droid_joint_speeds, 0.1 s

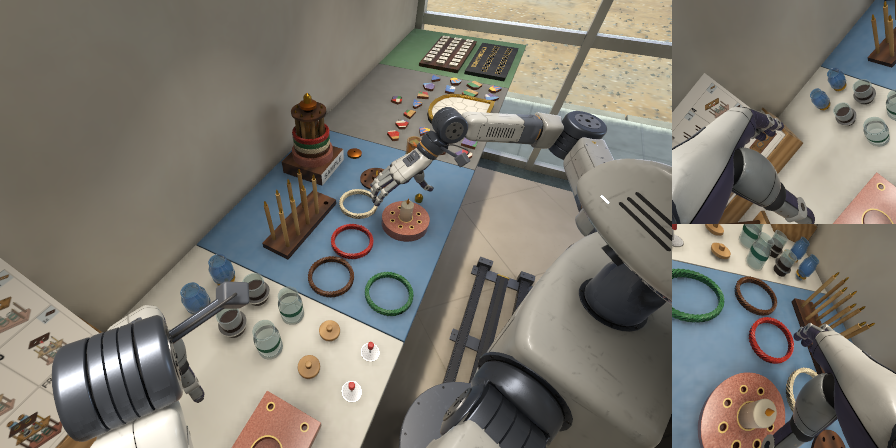R joints 93 58 -85 107 104 -61 -17, 518 -170 126, 0 0 -100, 42 91 0, 96, tips 15 -33 109, 21 127 109, 4 128 110, -13 126 109, -30 122 88. L joints 7 95 37 105 96 -96 18, 411 470 330, 0 0 -100, -100 0 0, 96, tips 15 12 123, 21 -106 124, 4 -106 125, -13 -107 122, -28 -104 102. Torso joints 569. Base. Camera 122 426 792, 51 -44 -74, -68 -73 -3

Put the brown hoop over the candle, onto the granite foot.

[0.02, -0.52, -0.18, 0.00, -0.36, 0.24, 0.57, 0.00, 0.001, 0.001, 0.009, 0.000, 0.000, 0.000, 0.000, -0.006, 0.011, 0.000, 0.000, 0.000, 0.000, 0.000, 0.000, 0.00, 0.04, 0.01, -0.01, 0.03, 0.00, 0.01, 0.00, 0.000, 0.000, 0.000, 0.000, 0.000, 0.000, 0.000, 0.000, 0.000, 0.000, 0.000, 0.000, 0.000, 0.000, 0.000, -0.011, 0.000, 0.000, 0.00]
